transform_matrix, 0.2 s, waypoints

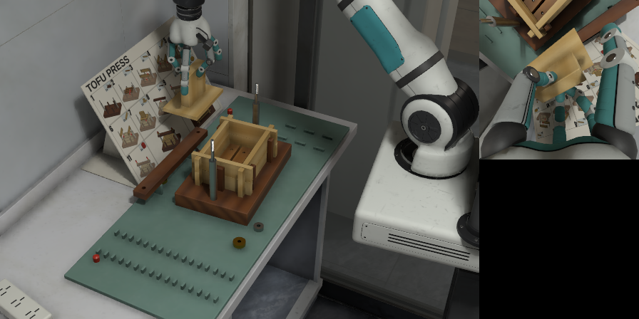R 678 -212 1015, 0 0 -100, 100 -8 0, 19, tips 0 -19 146, 93 -30 144, 8 15 145, -8 15 145, -89 -29 145. Base. Camera 10 1234 1960, 28 -74 -61, -94 -35 0
matrix: 0.084 0.996 -0.005 0.678 0.996 -0.084 -0.002 -0.212 -0.003 -0.004 -1.000 1.015; gripper: 0.019; thumb: 0.000 -0.019 0.146; index: 0.093 -0.030 0.144; middle: 0.008 0.015 0.145; ring: -0.008 0.015 0.145; little: -0.089 -0.029 0.145
base: 0.000 0.000 0.000

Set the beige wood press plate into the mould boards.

matrix: 0.066 0.998 0.003 0.636 0.998 -0.066 0.000 -0.173 0.000 0.003 -1.000 1.019; gripper: 0.004; thumb: 0.000 0.008 0.128; index: 0.090 -0.029 0.145; middle: 0.003 -0.007 0.132; ring: -0.002 -0.008 0.131
